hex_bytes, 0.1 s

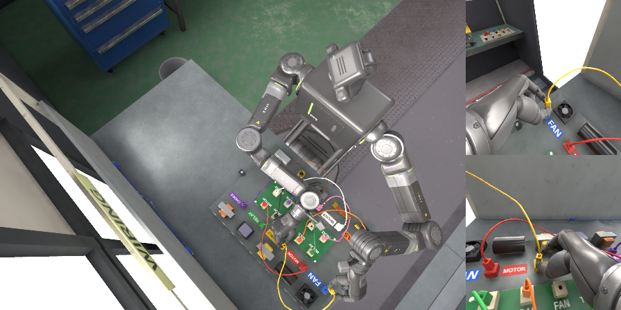R 179 1116 33, 2 83 -56, -94 -17 -29, 2, tips 15 33 124, 19 56 125, 7 45 63, -11 43 56, -22 42 51. L 323 1016 -118, -45 87 -20, -41 0 91, 3, tips 17 -32 124, 18 -55 125, 7 -45 63, -10 -43 56, -22 -41 51. Base. Camera 1169, -1 94 33, 100 1 0

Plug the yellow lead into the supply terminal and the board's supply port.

80D805804865825761FFF800800800800800800800800800800800800800800800800800800800800800FFF800800800800800800800800800800800800800800800800800800
